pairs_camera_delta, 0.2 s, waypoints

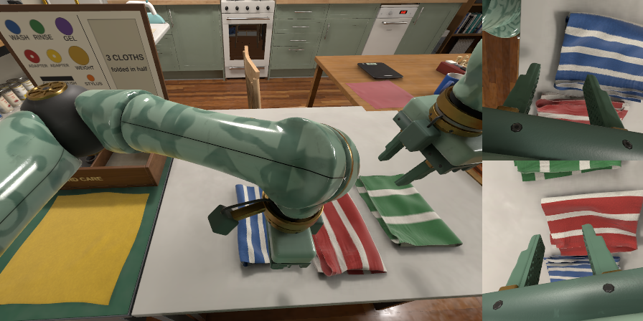R 288 13 365, -1 56 83, 17 82 -55, 45. L 59 145 336, -1 68 73, -1 -73 68, 50. Base. Head 0 46. Camera 1216, 0 -70 -72

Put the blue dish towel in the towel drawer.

R: position x=+0 y=+0 z=+0 rotation rx=+0.0 ry=+0.0 rz=-0.1 | L: position x=+0 y=+3 z=+5 rotation rx=+0.2 ry=+0.0 rz=+0.0 | base forward=+0 left=+0 turn_left=+0.0
